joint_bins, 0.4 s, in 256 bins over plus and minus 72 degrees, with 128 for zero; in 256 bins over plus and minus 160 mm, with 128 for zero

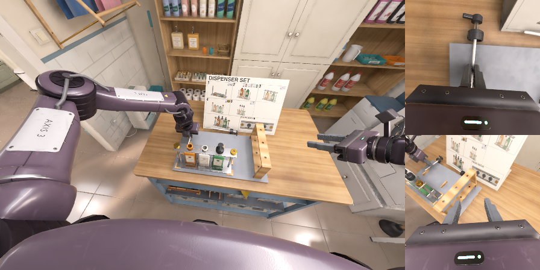R joints 132 113 -117 123 -63 14 -110, 448 -346 1134, 59 49 -65, 63 -77 -1, 50. L joints 95 27 -121 85 -52 -5 -33, 580 136 914, 26 -3 -97, -4 -100 2, 5. Torso joints 807. Base. Camera 130 8 1511, 61 8 -79, 13 -99 0

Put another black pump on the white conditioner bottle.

136 122 123 134 125 128 176 112 141 141 126 147 133 135 109 0 128 128 128 128
